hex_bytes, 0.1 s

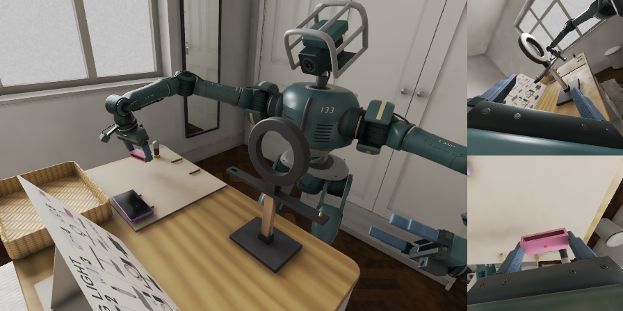R -325 456 873, 14 96 25, -86 -1 51, 81. L 331 369 420, -88 -16 45, 16 79 59, 110. Base. Camera 1334, 2 45 89, 100 -4 0

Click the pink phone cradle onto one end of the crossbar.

7E07437437F28E6820609800800800800800800000800800800
